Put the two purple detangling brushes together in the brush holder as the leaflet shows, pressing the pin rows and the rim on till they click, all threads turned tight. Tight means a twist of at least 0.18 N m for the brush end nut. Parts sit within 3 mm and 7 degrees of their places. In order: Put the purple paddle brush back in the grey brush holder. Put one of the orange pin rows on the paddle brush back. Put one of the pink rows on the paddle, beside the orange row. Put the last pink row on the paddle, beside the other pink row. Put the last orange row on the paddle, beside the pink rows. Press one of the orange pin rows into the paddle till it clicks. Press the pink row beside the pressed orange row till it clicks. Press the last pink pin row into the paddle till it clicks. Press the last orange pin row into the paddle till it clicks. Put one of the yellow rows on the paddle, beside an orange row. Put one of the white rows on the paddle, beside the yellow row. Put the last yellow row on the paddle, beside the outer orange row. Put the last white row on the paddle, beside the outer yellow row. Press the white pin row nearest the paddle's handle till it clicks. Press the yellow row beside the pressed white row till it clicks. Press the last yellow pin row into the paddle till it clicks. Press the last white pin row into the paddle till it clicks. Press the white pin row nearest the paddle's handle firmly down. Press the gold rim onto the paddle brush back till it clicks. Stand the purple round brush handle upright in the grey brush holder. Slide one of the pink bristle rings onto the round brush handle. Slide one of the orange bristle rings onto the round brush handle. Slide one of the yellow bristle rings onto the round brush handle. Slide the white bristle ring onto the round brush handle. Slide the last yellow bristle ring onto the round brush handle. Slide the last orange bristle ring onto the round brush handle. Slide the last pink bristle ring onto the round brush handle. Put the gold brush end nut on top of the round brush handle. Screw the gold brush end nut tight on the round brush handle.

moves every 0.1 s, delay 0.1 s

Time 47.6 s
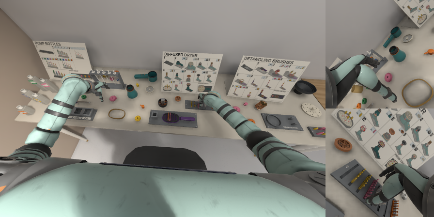C559 R569668362500600500508500600044t512500605i512578605m505537562e593604272 L413629351500600499492499400081t513510603i518411604m503411605e389599260

R501509499
R501508499
R500506499
R500503499
R501501499
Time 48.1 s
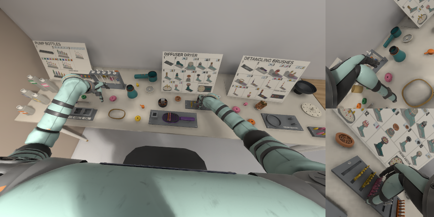C559 R569673362499600500508501600044t512500605i512578605m505537562e591604273 L413629351500600499492499400081t513510603i518411604m503411605e389599260

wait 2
Rt500502500i500498500
Rt500504500i500496500
Rt500504500
Rt500504500i500496500
Rt500504500i500496500
Rt500504500i500496500
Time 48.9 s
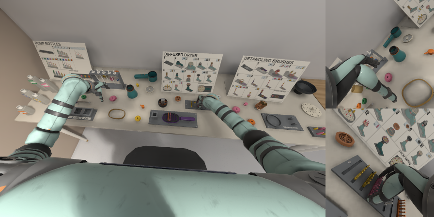C559 R569674362500600500508500600038t513505605i512573605m505537562e591604273 L413629351500600499492499400081t513510603i518411604m503411605e389599260

Rt500499500i500499500
Rt500501500i500498500m500500499
Rm500500498
Rt500503500i500497500m500500497
hold
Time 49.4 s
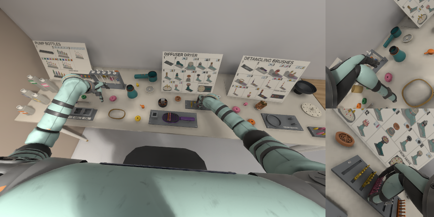C559 R569674362500600500508500600037t512505604i512572605m505537561e591604273 L413629351500600499492499400081t513510603i518411604m503411605e389599260

Rt500503500
Rm500500499
R500498499
R500492499i501497500
R499485499
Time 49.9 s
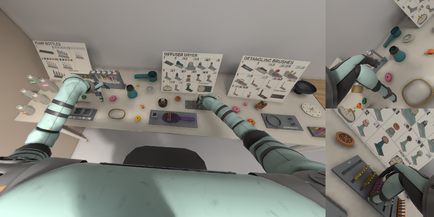C559 R569673362500600500508500600036t512506604i512572605m505537559e591604273 L413629351500600499492499400081t513510603i518411604m503411605e389599260

R494480495
R486478491
R474483485e499505492
R464489480e492510491
R458494477e485514489
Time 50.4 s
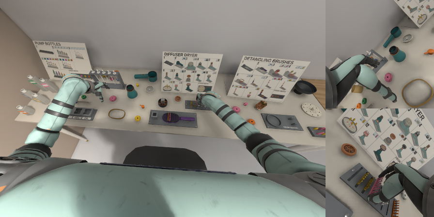C559 R562665359500600500508500600036t512506604i513572605m505537559e593605270 L413629351500600499492499400081t513510603i518411604m503411605e389599260

R455496476500500500500e480515489
R455497475t501503500i499497500e478514490
R455497475e476513490
R455496475e474513490
R456496475e473512491
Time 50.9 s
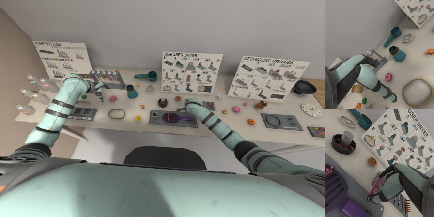C559 R538663346500600500509500600036t513506604i512572605m505537559e582613264 L413629351500600499492499400081t513510603i518411604m503411605e389599260

R459498477e474510492
R465499480e476507493
R476500486
R487501492500500500500
R495501496
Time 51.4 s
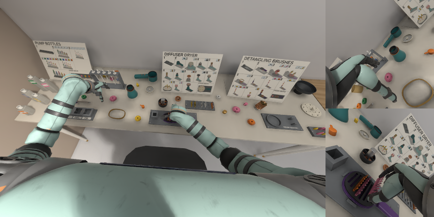C559 R518662335500600500509500600036t513506604i512572605m505537559e570618259 L413629351500600499492499400081t513510603i518411604m503411605e390599260

hold
hold
hold
hold
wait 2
R501501499500500499500
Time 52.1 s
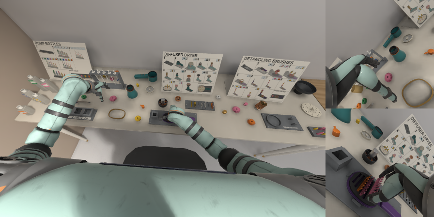C559 R516663334500600500509500600036t513506604i512572605m505537559e569618259 L413629351500600499492499400081t513510603i518411604m503411605e389599260

R501504500500499498500t499503500i501497500
R501507500500499498500
R501510500500500498500
R500511499
R500509499
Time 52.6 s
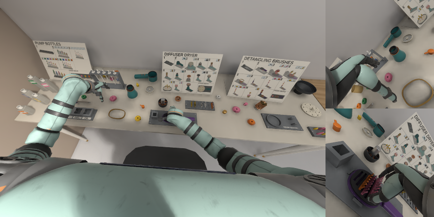C559 R516667334503600500508500600036t512506604i513572605m505537559e568618260 L413629351500600499492499400081t513510603i518411604m503411605e389599260

R501506499
R501504499
R501503499
Rt500504500i500496500
hold
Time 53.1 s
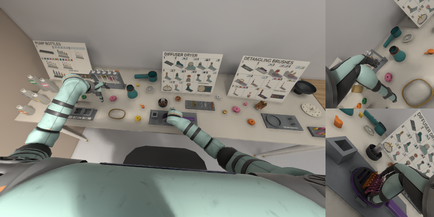C559 R516671334503600500508500600035t512506604i513571605m505537559e567618260 L413629351500600499492499400081t513510603i518411604m503411605e389599260

R501499499t501504500
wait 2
Rt501503500i500498500
Rt500501500i500499500
Rt500499500i500501500
Rt500498500i500501500
Rt500498500i500502500
Rt500497500i500503500
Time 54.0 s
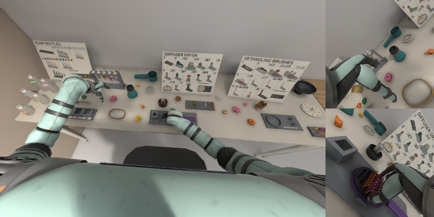C559 R516671334503600500508500600036t512505604i513572605m505537559e567618260 L413629351500600499492499400081t513510603i518411604m503411605e389599260

Rt500495500i500506500m500500501
Rt500496500m500500502
Rm500500503
hold
Rm500500502
hold
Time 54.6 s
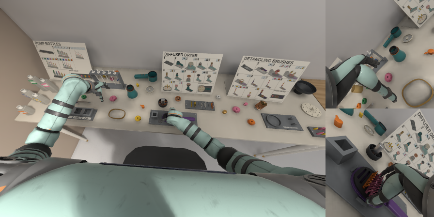C559 R516671334503600500508500600045t512500604i513578605m505537562e567618260 L413629351500600499492499400081t513510603i518411604m503411605e389599260

hold
R501493500t501501500i500499500
R503487500t501504500i500496500m500500499
R509479501t500503500i499498500m500500501
R517474504t500503500i500497500m499500500e514498501
R529476508t500504500i500497500m500500499e522495503
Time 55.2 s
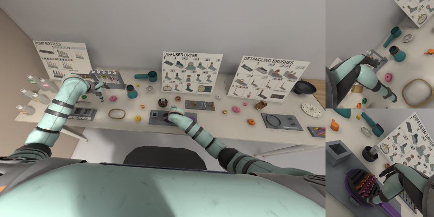C559 R519664335503600500508500600041t513503604i513576605m505536562e569618259 L413629351500600499492499400081t513510603i518411604m503411605e390599260

R539482512t500502500i500498500m500500499
R546489514m501500500
R549495515501500501500i500501500m500500501
R549497516t500499500
R549498515e532485505
